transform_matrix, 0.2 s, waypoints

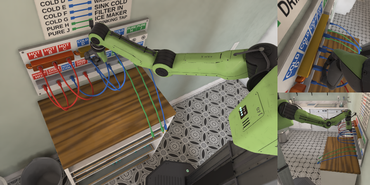R 690 -363 1145, 66 5 -75, -68 -38 -63, 0, tips 17 38 105, 19 54 108, 6 45 63, -10 43 56. Base. Camera 492 350 1904, -6 -60 -80, -99 -7 13
matrix: 0.312 -0.683 0.661 0.690 -0.925 -0.378 0.046 -0.363 0.218 -0.626 -0.749 1.145; gripper: 0.000; thumb: 0.017 0.038 0.105; index: 0.019 0.054 0.108; middle: 0.006 0.045 0.063; ring: -0.010 0.043 0.056
base: 0.000 0.000 0.000

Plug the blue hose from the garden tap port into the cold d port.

matrix: 0.310 -0.679 0.665 0.700 -0.926 -0.374 0.049 -0.375 0.216 -0.631 -0.745 1.142; thumb: 0.022 0.061 0.088; index: 0.025 0.030 0.089; middle: 0.006 0.044 0.063
